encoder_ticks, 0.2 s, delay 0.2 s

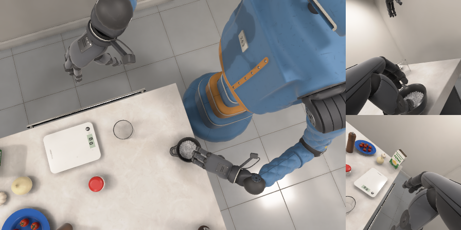R joints 96 14 -64 78 55 -98 54, 595 -59 404, 0 0 -100, 100 0 0, 96, tips 17 -13 122, 29 106 124, 6 107 125, -18 107 121. L joints -20 19 23 125 80 -65 -43, 351 265 94, 27 -46 -85, -73 48 -49, 33, tips 17 -22 123, 26 -72 124, 6 -72 125, -15 -72 121. Torso joints 479. Camera 472 219 1007, -6 -15 -99, -95 32 1
3143,2208,1323,2940,2678,928,2665,96,17,-13,122,29,106,124,6,107,125,-18,107,121,1815,2268,2308,3471,2960,1311,1564,33,17,-22,123,26,-72,124,6,-72,125,-15,-72,121,479

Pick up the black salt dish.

3143,2208,1323,2939,2678,928,2665,96,17,-13,122,29,106,124,6,107,125,-18,107,121,1812,2254,2291,3425,2966,1329,1507,34,17,-22,123,26,-72,124,6,-72,125,-15,-72,121,479
